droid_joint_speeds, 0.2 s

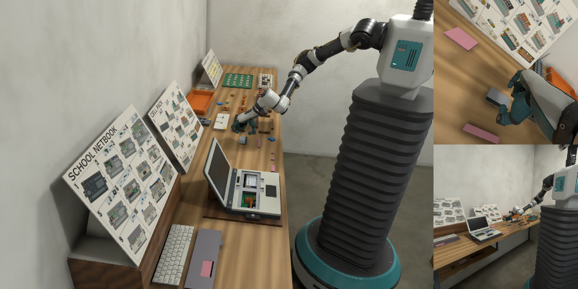R joints -31 53 97 7 -55 90, 281 -568 41, 0 0 -100, 49 -87 0, 28, tips 16 18 107, 16 77 107, 6 44 74, -10 40 66, -21 40 59. Torso joints 450. Base. Camera 1522 176 810, -70 -51 -50, -60 80 3

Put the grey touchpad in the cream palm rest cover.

[0.00, 0.00, -0.01, 0.00, 0.01, 0.00, 0.71, 0.000, 0.000, 0.000, 0.000, 0.000, 0.000, 0.000, 0.000, 0.000, 0.000, 0.000, 0.000, 0.000, 0.000, 0.000, 0.000, 0.000, 0.000, 0.00]
